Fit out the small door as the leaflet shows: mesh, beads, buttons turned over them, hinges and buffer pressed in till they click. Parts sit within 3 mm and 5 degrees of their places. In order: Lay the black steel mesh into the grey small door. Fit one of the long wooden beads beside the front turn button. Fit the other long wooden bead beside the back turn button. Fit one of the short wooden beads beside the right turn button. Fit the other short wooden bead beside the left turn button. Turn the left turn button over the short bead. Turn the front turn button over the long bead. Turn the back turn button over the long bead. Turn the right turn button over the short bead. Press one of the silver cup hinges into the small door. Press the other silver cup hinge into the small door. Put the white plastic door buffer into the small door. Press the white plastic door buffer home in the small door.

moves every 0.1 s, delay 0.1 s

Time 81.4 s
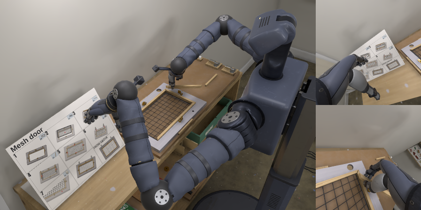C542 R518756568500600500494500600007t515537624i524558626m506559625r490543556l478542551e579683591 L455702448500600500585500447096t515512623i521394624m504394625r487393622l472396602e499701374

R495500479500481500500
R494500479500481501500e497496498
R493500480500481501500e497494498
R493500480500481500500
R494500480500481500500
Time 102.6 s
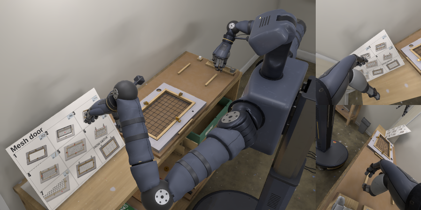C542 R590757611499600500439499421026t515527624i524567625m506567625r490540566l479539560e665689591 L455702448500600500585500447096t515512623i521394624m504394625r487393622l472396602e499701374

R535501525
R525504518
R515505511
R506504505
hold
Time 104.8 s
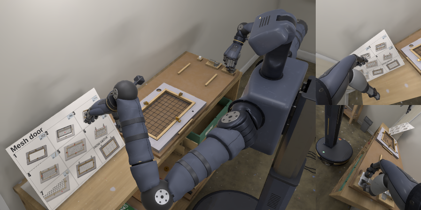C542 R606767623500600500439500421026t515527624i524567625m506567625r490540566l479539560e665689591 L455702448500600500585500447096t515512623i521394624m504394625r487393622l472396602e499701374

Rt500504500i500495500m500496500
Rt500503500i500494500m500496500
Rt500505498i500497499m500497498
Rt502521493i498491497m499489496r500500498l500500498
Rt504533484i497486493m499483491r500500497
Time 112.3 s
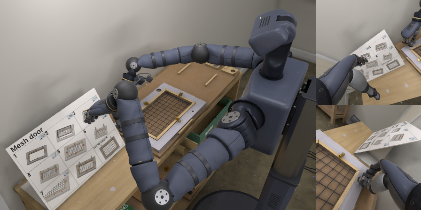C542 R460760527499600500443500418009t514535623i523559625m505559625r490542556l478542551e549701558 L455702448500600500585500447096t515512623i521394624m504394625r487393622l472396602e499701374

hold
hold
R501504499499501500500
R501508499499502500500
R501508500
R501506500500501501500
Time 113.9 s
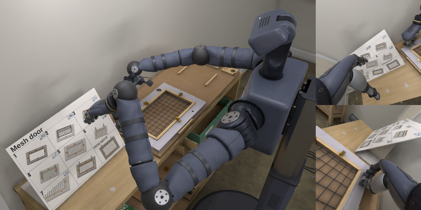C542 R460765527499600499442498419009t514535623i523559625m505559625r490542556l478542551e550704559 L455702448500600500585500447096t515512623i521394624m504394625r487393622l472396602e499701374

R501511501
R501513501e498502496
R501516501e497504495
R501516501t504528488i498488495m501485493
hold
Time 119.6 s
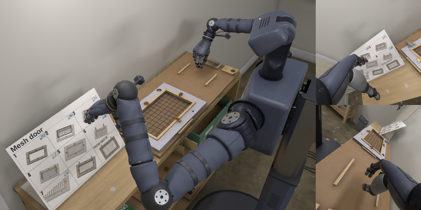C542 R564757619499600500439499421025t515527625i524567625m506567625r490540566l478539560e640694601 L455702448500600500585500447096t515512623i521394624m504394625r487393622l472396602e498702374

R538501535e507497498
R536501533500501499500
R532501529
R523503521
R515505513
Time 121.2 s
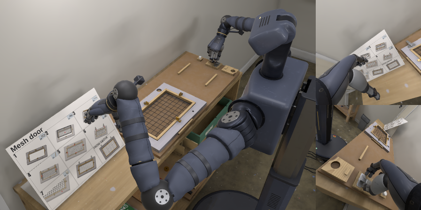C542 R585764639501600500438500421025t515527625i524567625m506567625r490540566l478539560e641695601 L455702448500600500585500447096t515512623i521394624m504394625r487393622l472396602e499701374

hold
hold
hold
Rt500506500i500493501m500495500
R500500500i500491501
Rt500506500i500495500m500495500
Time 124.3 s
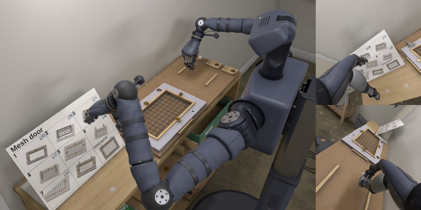C542 R544753610501600500439501421010t515534624i524558626m506560625r490543556l478541551e628694603 L455702448500600500585500447096t515512623i521394624m504394625r487393622l472396602e499701374

R457500469e467502499
R457500469e463501498
R457500469
R457500469
R457499468
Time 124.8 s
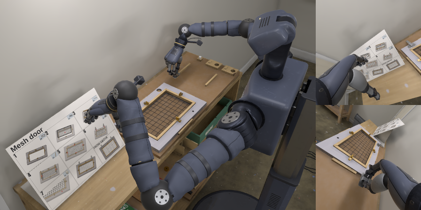C542 R520753593501600500439501421010t515534624i524558626m506560625r490543556l478541551e609694602 L455702448500600500585500447096t515512623i521394624m504394625r487393622l472396602e498702374

R461503470
R465509474i498490496e464504488
R475515482e474504490
R488518491
R498515498
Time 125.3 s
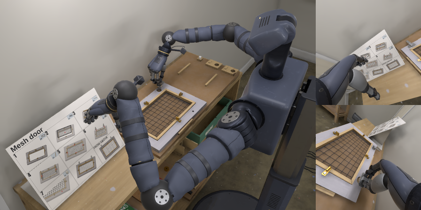C542 R501757579501600500439501421010t515534624i524558626m506560625r490543556l478541551e590696597 L455702448500600500585500447096t515512623i521394624m504394625r487393622l472396602e499701374

Rt503518494i498489496m500492497
hold
R500499500m500492496
R499500500500499500500
R500500500
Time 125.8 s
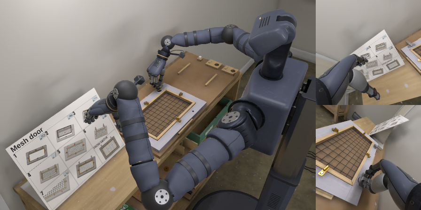C542 R500761578501600500439500421010t515534624i524557625m506560625r490543556l478541551e589698596 L455702448500600500585500447096t515512623i521394624m504394625r487393622l472396602e498701374

Rt502517494i497490496m499493497
hold
hold
R500502500500502501500t503518494
R501505499500503501500t503519493i499489496m500492497
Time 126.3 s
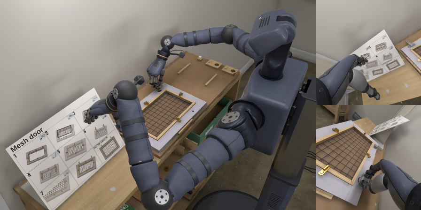C542 R500761578501600500439500421010t515534624i523557625m506560625r490543556l478541551e589699596 L455702448500600500585500447096t515512623i521394624m504394625r487393622l472396602e498701374

R501506499
R501506500500501500500
R500505500
R500505500t503518494
hold
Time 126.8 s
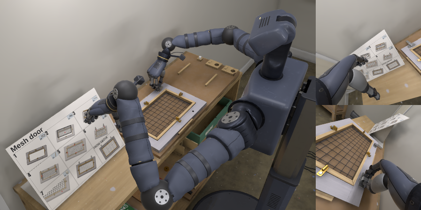C542 R500763578500600500437500423009t515534624i524557625m506560625r490543556l478541551e590700596 L455702448500600500585500447096t515512623i521394624m504394625r487393622l472396602e498701374

Rt503517494i497491496m499492496
R501501500t503516495i497491497
Ri498491497m500493497
Rt503517494i498490496m500493497
hold
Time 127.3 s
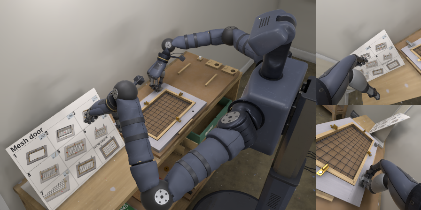C542 R500764578500600500437500423010t515534624i524558626m506560625r490543556l478541551e590700596 L455702448500600500585500447096t515512623i521394624m504394625r487393622l472396602e498701374

hold
R500500500500498500500
R500501500500496500500t503518494
R500506500
R501510500
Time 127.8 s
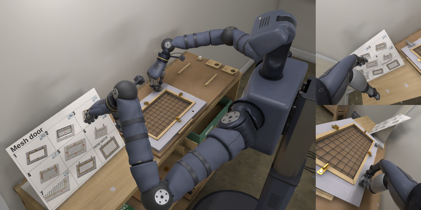C542 R500765578500600500439500421010t515534624i523558625m506560625r490543556l478541551e589701596 L455702448500600500585500447096t515512623i521394624m504394625r487393622l472396602e498701374

R501513500
R501516500t503519493i499489496m500492497
R501516500t502521492
R501516500m499491496
Rt502522492
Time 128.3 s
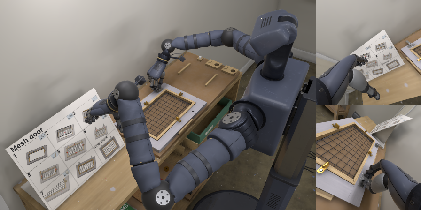C542 R500766578499600500439499421009t516534624i524557625m507559625r490543556l478541551e588702595 L456702447500600500585500447096t515512623i521394624m504394625r487393622l472396602e499701374

Ri497489496
R502515500t502523491i497488496
R502509500t502524491m500491496
R501503501
R501499501
R501496500t503522491
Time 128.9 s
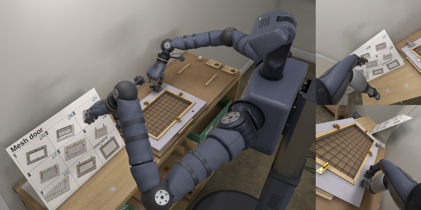C542 R500765578500600500439500420009t515534624i523557626m506559624r490543556l478541551e589702596 L455702448500600500585500447096t515512623i521394624m504394625r487393622l472396602e499701374

R501496500t502520492i498488495
Rt502519493i498489495m500492496
Rt502517494i498489496
Ri499490496
Rt501513496i499492497m499494497
R501498499t500504499i499497499m500498499
R501499499t500499500i499501500m500501500
Rt500498500i500502500m500502500
Rt500497500i500503500m500503500
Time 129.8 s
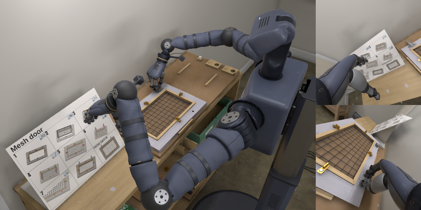C542 R500765578500600500439500421012t515533624i523559626m507561625r490543556l478541551e589702596 L455702448500600500585500447096t515512623i521394624m504394625r487393622l472396602e498701374

Rt500496500i500504500m500504500
Rt500495500i500507500m500505500r500498503l500500503
Rr500497504l500499503
Rr500498506l501498506
Rl500499504
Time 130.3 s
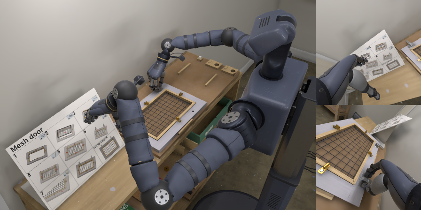C542 R500765578500600500439500420024t515527624i523566626m507567625r490541559l478541553e589701596 L455702448500600500585500447096t515512623i521394624m504394625r487393622l472396602e498701374

Rl500500503
R500499500r500500502l500500502e499495500
R500491500r500500502
R502483502501500500500r500500502
R510481512501502500500r500500502l501500501
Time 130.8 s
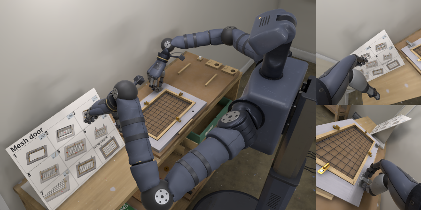C542 R500763578500600500439500420026t515527624i523567626m507567625r490540564l478540558e589700596 L455702448500600500585500447096t515512623i521394624m504394625r487393622l472396602e499701374

R519483524500504500500
R528490534499505500500
R532497539500506500500l500499501e533497510
R534500541500507500500e533497509
R534500541500507499500e531497507
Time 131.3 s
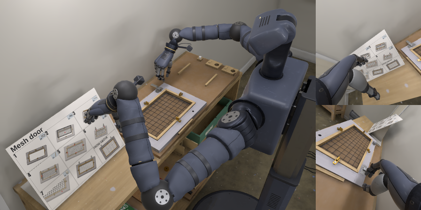C542 R511757591500600500434500425026t515527624i523567626m507567625r490540566l479539559e601697600 L455702448500600500585500447096t515512623i521394624m504394625r487393622l472396602e499701374

R533500540500506499500e527498505
R533500540500506500500e525498504
R533500541500506500500
R533500541500507500500
R533500541500507500500
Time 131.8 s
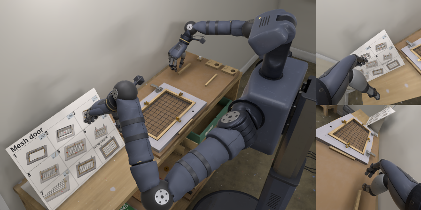C542 R529757613500600500425500434026t515527624i523567626m507567625r490540566l478539560e617695603 L455702448500600500585500447096t515512623i521394624m504394625r487393622l472396602e499701374

R533500540500506500500
R533500540500506500500e513497500
R534500540500507499500
R533500541500507499500
R533500540500506500500
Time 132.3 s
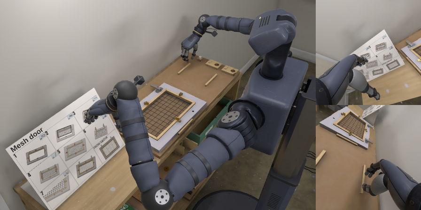C542 R549757637500600500417500445026t515527624i523567626m507567625r490540566l478539560e626695603 L455702448500600500585500447096t515512623i521394624m504394625r487393622l472396602e499701374

R531501538500506500500
R528501535501506500500
R520504525501504499500
R511506514500502499500
R504505506
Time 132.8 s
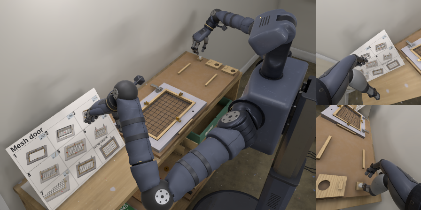C542 R564758654500600500412500453026t515527624i523567626m507567625r490540566l478539560e622698603 L455702448500600500585500447096t515512623i521394624m504394625r487393622l472396602e499701374

hold
R500500500501500500500
hold
hold
hold
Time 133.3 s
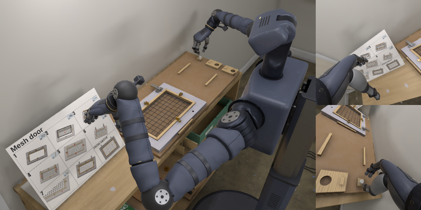C542 R564759655500600500412500453026t515527624i523567626m507567625r490540566l478539560e622698603 L455702448500600500585500447096t515512623i521394624m504394625r487393622l472396602e499701374

hold
R500506500
R500512500
R499515500
R499515500
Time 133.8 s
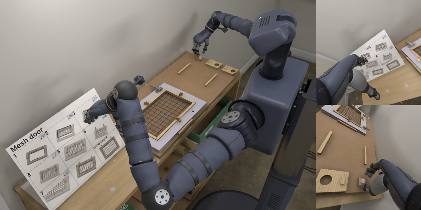C542 R564763655500600500412500453026t515527624i523567626m507567625r490540566l478539560e620700603 L455702448500600500585500447096t515512623i521394624m504394625r487393622l472396602e499701374

R500513500
R500510500
R500505500
hold
hold
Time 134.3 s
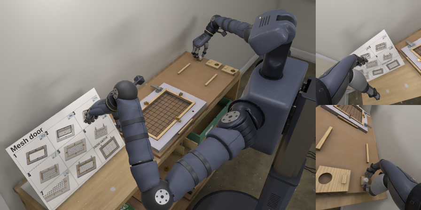C542 R564767655500600500412500453026t515527624i523567626m507567625r490540566l478539560e618702602 L455702448500600500585500447096t515512623i521394624m504394625r487393622l472396602e499701374

Rt500504500i500495500m500496500
Rt500505500i500494500
Ri500494500m500496500
Rt500504500i500494499m500495500
Rt500504500i500494499
Rt500504500i500494500m500495500
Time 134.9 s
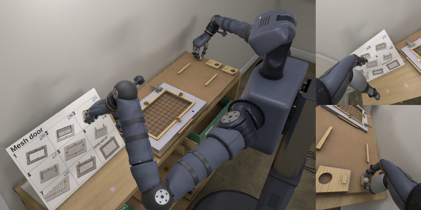C542 R564767655500600500412500453013t515532624i524559625m507561625r490540566l478539560e618702602 L455702448500600500585500447096t515512623i521394624m504394625r487393622l472396602e499701374

Rt500504500m500495500
Rt500499500i500501500m500495500
Rt501505499i499497499m500499499
Rt501512496i499495498m499497498r500500498l501501498
Rt501515495i499493497m499497497r500500497
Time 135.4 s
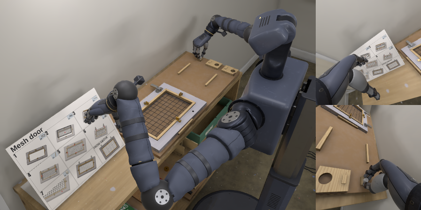C542 R564767655500600500412500453009t515534625i524556626m507558625r490540565l479539559e618702602 L455702448500600500585500447096t515512623i521394624m504394625r487393622l472396602e499701374

Rt501513496i499493498m499495498l501501497
Rr500500497
R500500500i498493498m500494498r500500497l500500498
Rt501512496l500500498
Ri498493497m500494497r500500497l500500498
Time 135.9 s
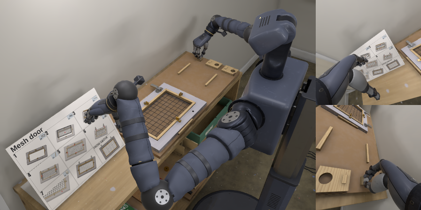C542 R564767655500600500412500453007t515535624i524556626m506558625r490540561l479540556e618702602 L455702448500600500585500447096t515512623i521394624m504394625r487393622l472396602e499701374

Rt502513496l500501498
R500499500t502514496r500501497l500501498
R500491500i499492497m500494497l500501498
R500481499r500501498l500501498e508487503
R498472491t501515495i498492497m500493497r500501498l500501498
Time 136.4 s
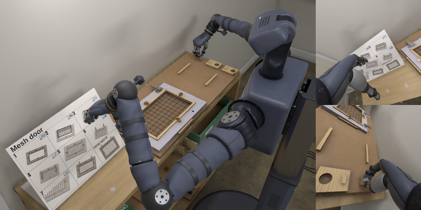C542 R564765655500600500412500453006t515535624i524555625m506558625r490541558l478541553e619702602 L455702448500600500585500447096t515512623i521394624m504394625r487393622l472396602e499701374

R496469479500498500500
R494478464499496500500r500501499
R493490453499495500500
R491498448500495500500
R490500446500495500500t502516494i498491496m499492496r499501500
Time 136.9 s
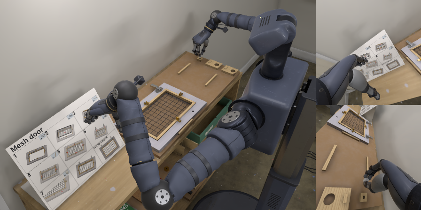C542 R560754636501600501415501448006t514535624i524555625m506558625r490542556l478542551e638694602 L455702448500600500585500447096t515512623i521394624m504394625r487393622l472396602e499701374

R491500446499494500500
R491500446499494500500i498491497
R491500446499495501500e511495498
R491500447499495501500
R491500447499494500500
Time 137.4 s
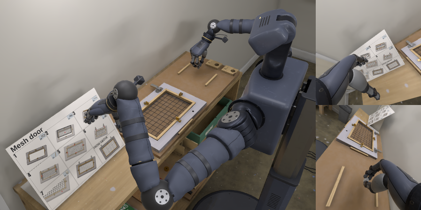C542 R555754607500600500421500439006t514536624i524555626m506558625r489543556l478542551e646692600 L455702448500600500585500447096t515512623i521394624m504394625r487393622l472396602e499701374

R491500447499494500500
R490500447500495500500
R491500447500495500500
R491500447499494500500
R491500447499494500500e484501504
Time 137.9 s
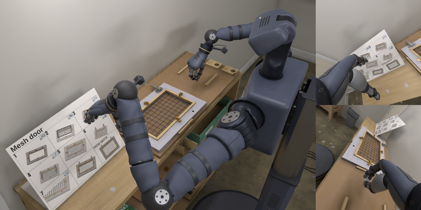C542 R551754581501600501427501432006t514536624i524555626m506558625r489543556l478542551e644692600 L455702448500600500585500447096t515512623i521394624m504394625r487393622l472396602e499701374

R491500447500495500500e480501504
R491499447500495501500e477502504
R491500447499495501500e472501504
R491500448499494500500e468503504
R491501450500495500500e466505503
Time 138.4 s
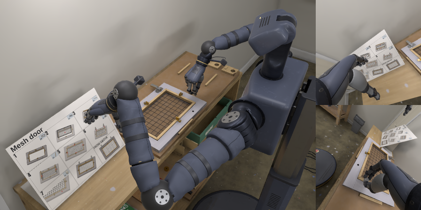C542 R545755552500600500434500425006t514536624i524555626m506558625r489543556l478542551e633693602 L455702448500600500585500447096t515512623i521394624m504394625r487393622l472396602e499701374

R493505456500496500500e467505501
R495509470499497500500
R498512485
R500509495500499501500
hold
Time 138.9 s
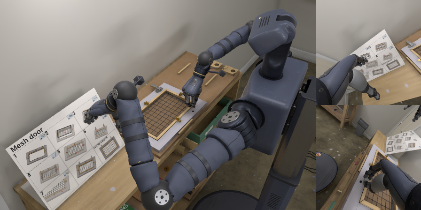C542 R542759535500600500438500421006t514536624i524555626m506558625r489543556l478542551e618697603 L455702448500600500585500447096t515512623i521394624m504394625r487393622l472396602e499701374

hold
Ri498490496
hold
hold
hold
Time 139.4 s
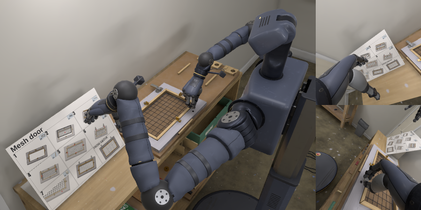C542 R542759535500600500439500421006t514536624i524555625m506558625r489543556l478542551e618697603 L455702448500600500585500447096t515512623i521394624m504394625r487393622l472396602e499701374

R501505500
R502510500500499500500
R502511500500498499500
R501508500
R500506500
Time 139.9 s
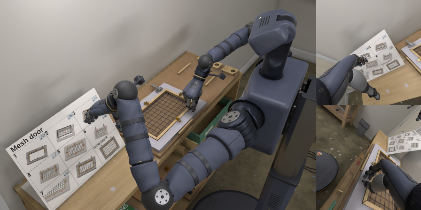C542 R543763535501600500440500420006t514536624i524555625m506558625r489543556l478542551e618698603 L455702448500600500585500447096t515512623i521394624m504394625r487393622l472396602e499701374

R500505500
R500505500
R500506500
hold
hold
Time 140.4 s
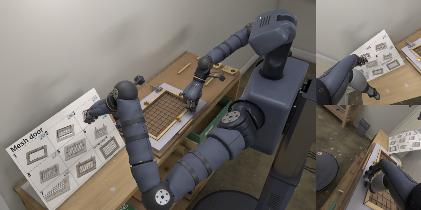C542 R543765535501600500440500420006t514535624i524555625m506558625r489543556l478542551e617699603 L455702448500600500585500447096t515512623i521394624m504394625r487393622l472396602e499701374

hold
R500506500
R500508500
R500510501500500500500
R500511501
